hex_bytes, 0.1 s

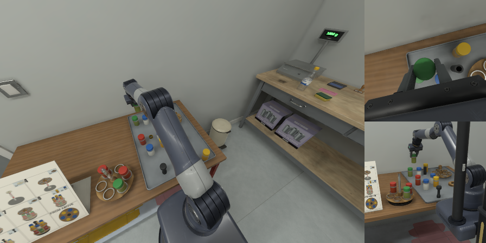R -330 532 699, -24 86 45, 87 -1 49, 41. Base. Camera 708, 0 71 70, 100 0 0

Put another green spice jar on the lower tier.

72A7387687F77FB816B47800800800
